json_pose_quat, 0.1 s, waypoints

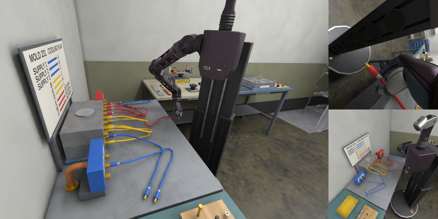R -43 -270 -12, 38 -23 -90, 22 96 -15, 26, tips 13 20 104, 20 59 105, 6 59 105, -8 34 56, -18 33 50. Base. Camera 909 234 572, -76 -49 -44, -57 82 7
{"arm": {"position": [-0.043, -0.270, -0.012], "rotation": [0.205, 0.094, 0.969, -0.099], "gripper": 0.026, "thumb": [0.013, 0.020, 0.104], "index": [0.020, 0.059, 0.105], "middle": [0.006, 0.059, 0.105], "ring": [-0.008, 0.034, 0.056], "little": [-0.018, 0.033, 0.050]}, "base": [0.000, 0.000, 0.000]}

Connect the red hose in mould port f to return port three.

{"arm": {"rotation": [0.206, 0.095, 0.969, -0.098], "gripper": 0.025, "thumb": [0.013, 0.022, 0.104], "index": [0.020, 0.056, 0.105], "middle": [0.006, 0.056, 0.105], "ring": [-0.008, 0.034, 0.055], "little": [-0.018, 0.033, 0.049]}}
